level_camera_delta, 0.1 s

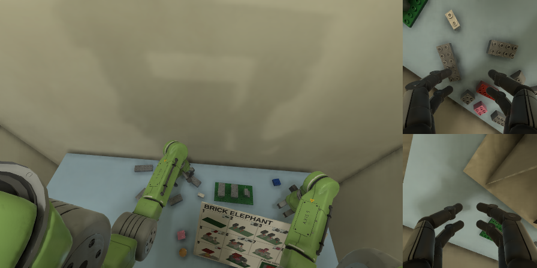R 364 803 193, 0 100 0, -91 0 -41, 24, tips 18 -20 146, 18 20 146, -18 20 146, -18 -19 146. L -100 858 349, 0 100 0, -81 0 -59, 64, tips 18 40 147, 18 -40 146, -18 -40 147, -18 40 146. Base. Camera 932, 0 81 58, 100 0 0

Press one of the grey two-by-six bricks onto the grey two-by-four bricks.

R500500500500500500501t500500500i500500500m500500500r500501500 L511499503500500500501t500500500i500500500m500500500r500500500 B500500500
